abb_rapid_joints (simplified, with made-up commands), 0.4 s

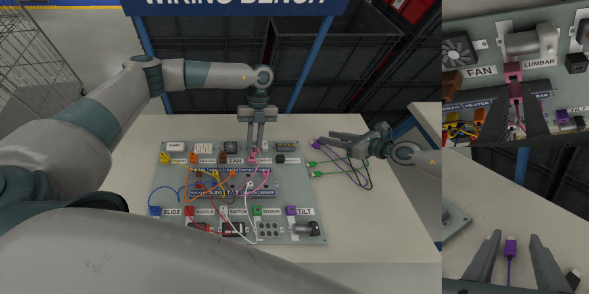R joints 76 59 -109 97 -75 9 -31, 678 -261 38, 52 60 -61, 75 -66 0, 45. L joints 73 21 -88 89 -75 88 86, 495 16 71, -49 -17 -86, 33 -95 0, 19. Torso joints 795. Base. Head 19 57. Camera 123 20 644, 51 17 -84, 32 -95 0
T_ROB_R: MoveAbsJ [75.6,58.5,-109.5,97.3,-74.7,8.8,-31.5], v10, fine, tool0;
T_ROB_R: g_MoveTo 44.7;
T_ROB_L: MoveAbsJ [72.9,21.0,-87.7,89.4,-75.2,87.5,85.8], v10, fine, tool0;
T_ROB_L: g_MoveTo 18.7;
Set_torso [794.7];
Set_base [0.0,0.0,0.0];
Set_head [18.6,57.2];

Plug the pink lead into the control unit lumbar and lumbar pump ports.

T_ROB_R: MoveAbsJ [76.5,58.1,-110.8,97.5,-75.7,8.1,-29.9], v20, fine, tool0;
T_ROB_L: MoveAbsJ [72.9,21.2,-87.7,89.5,-75.2,87.6,85.7], v10, fine, tool0;
T_ROB_L: g_MoveTo 0.0;
Set_base [-0.1,-0.1,0.0];
